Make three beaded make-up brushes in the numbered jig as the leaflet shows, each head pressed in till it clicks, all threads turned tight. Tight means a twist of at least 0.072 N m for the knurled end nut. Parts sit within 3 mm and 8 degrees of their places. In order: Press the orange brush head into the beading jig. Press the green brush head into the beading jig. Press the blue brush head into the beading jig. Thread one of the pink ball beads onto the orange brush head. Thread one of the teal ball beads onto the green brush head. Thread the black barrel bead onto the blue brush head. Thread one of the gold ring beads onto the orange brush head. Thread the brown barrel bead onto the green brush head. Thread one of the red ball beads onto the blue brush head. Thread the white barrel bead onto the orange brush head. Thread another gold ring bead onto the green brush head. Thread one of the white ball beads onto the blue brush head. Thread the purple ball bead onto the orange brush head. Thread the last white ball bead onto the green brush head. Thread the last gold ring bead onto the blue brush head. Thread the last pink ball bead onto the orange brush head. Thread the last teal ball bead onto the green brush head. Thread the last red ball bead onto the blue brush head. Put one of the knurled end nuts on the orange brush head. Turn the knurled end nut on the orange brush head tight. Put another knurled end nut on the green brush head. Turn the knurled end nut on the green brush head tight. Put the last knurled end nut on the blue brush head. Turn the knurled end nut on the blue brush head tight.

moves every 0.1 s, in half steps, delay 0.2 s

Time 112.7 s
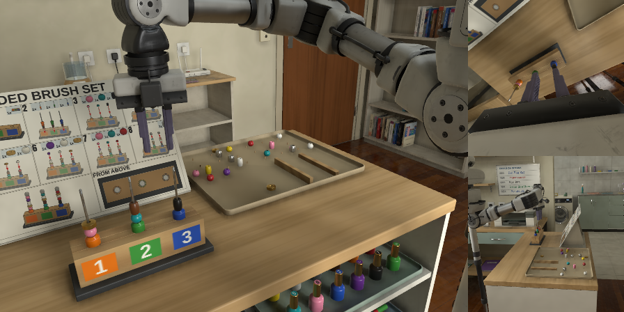C523 R464560401500600500598500521027e539510446

R535544595501506498500e564526527
R528554593500504497500e557534524
R521562590500504497500e547536520
R518566587500504500500e538536516
R516566586500504500500e535536513
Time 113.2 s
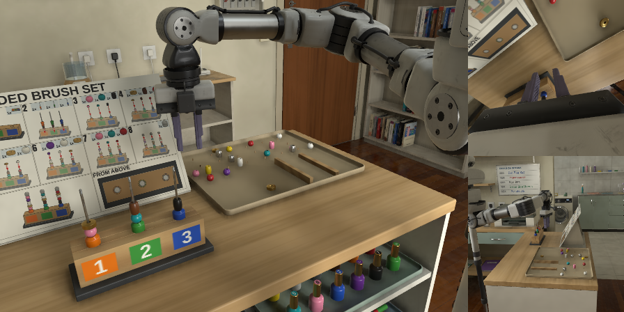C523 R473571426500600500599500517027e557516455

R515566588500506500500
R513566587
R512564581502504501500
R513556574502504501500
R510542554e510516503
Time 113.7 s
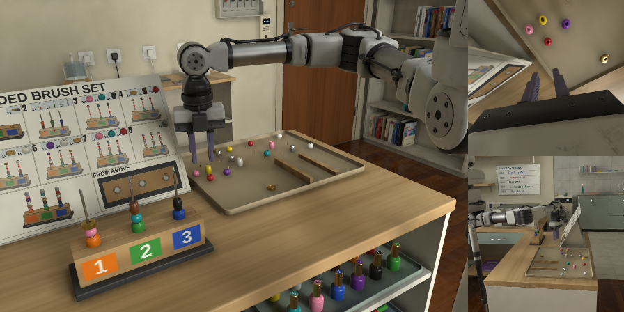C523 R477589449500600499599500513027e566527459

R505526534500502500500
R503512517
hold
hold
hold
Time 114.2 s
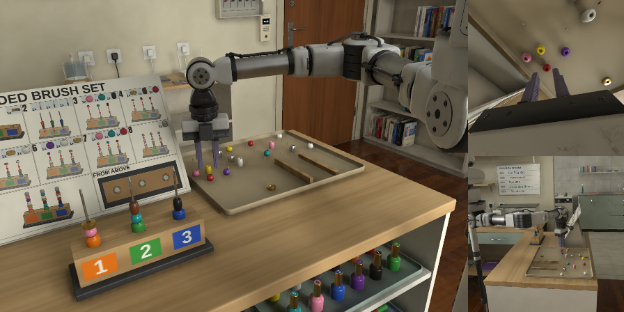C523 R479597459500600500599500511027e569532459

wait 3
R501510498
R501522498
R502536501
R500540500
R500528500
R500512500
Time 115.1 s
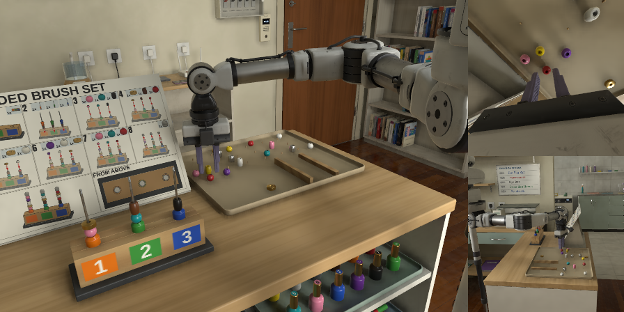C523 R479601459500600500599500511027e569534460

hold
hold
R500500500500500500486
hold
hold
hold
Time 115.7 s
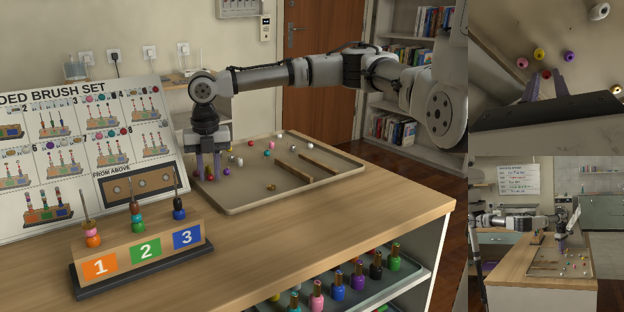C523 R479605459500600500599500511027e569536460

hold
hold
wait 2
R500484500
R500464497
R497440480e501462498
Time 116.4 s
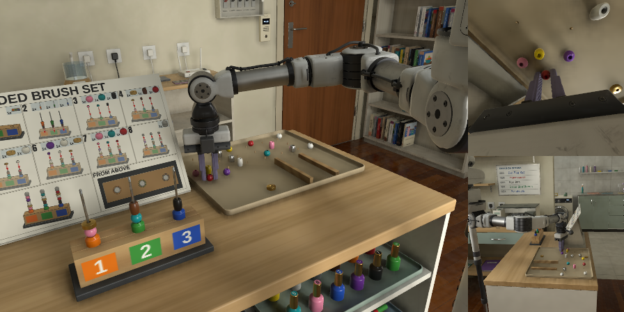C523 R479605459500600500599500511018e569536460

R495424459
R490422436
R488430419
R485436412e476462492
R485436409500500500500e473458490
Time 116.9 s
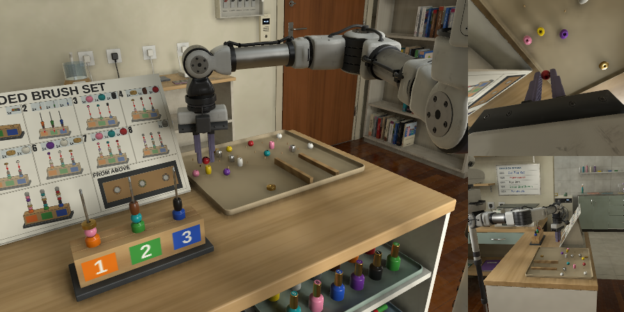C523 R478590451500600500599500511018e568528459

R486436411
R486438411
R485438412
R486440411e458458479
R485448405500500500500
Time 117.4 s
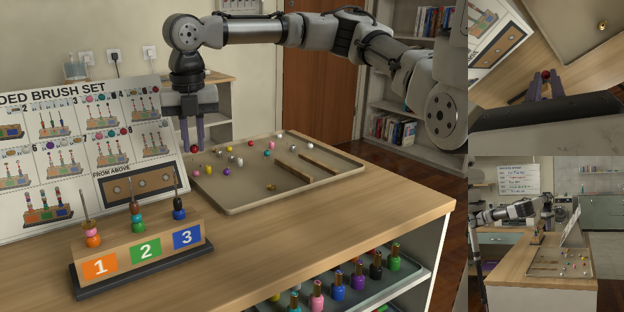C523 R474571426500600500599500511018e560518456

R485458399
R485472402
R486482411
R490492433
R492498457
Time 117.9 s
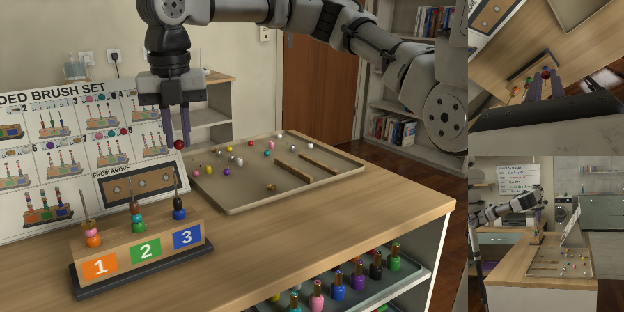C523 R471560403500600500599500511018e548509450

R496502482
R499500494
R500500500
hold
hold
hold
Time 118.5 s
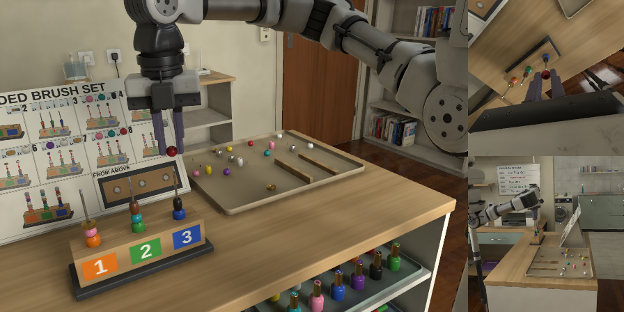C523 R469559393500600500599500511018e541508447

hold
R500512497
R498524496e497504500
R500530497
R500530500
R500534500
R499538502
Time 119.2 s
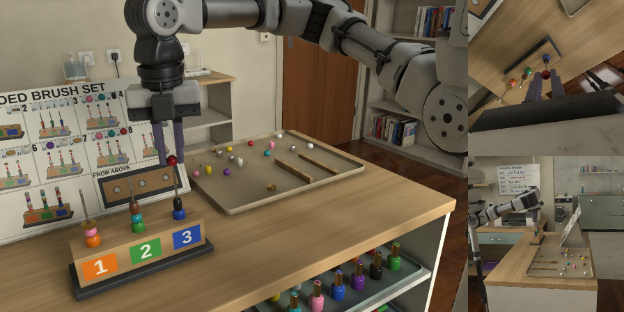C523 R469564392501600500599499511018e541509447

R499550502
R502558501
R502552501e499518504
R502536501
R500516500
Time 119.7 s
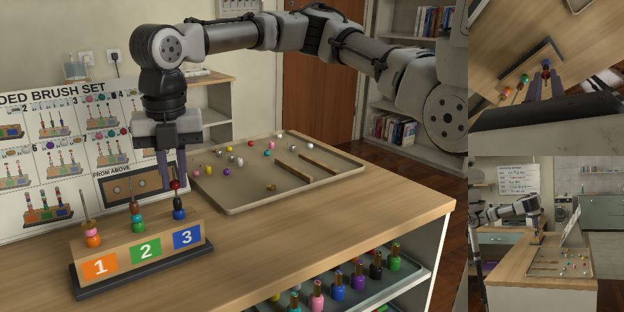C523 R470576392501600500599499511018e540515448

R500506500
hold
R500500500
R500500500502500501510
hold
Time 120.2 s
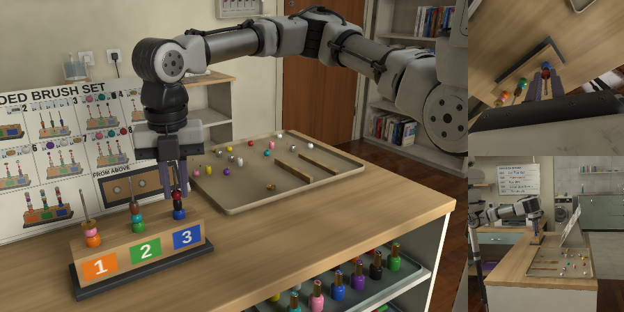C523 R470579393500600500599500511018e540517449

hold
hold
hold
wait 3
R500484500
R500464500
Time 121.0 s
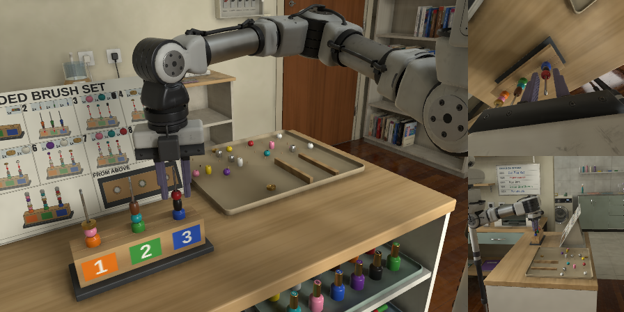C523 R470580392500600500599500511028e540516449

R501434498
R503414502
R511418528498502499500e529464501
R521442560498504499497e551474512
R528478583500506500500
